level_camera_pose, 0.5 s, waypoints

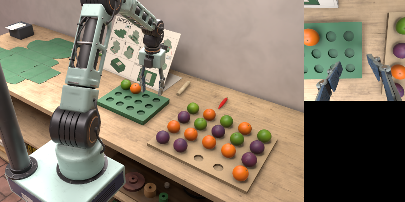R 3 718 1148, -1 100 0, 93 1 -37, 67. Base. Camera 842, 0 56 83, 100 0 0
R501680537499600500593501463067 B500500500

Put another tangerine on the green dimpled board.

R516682511500600500560500420067
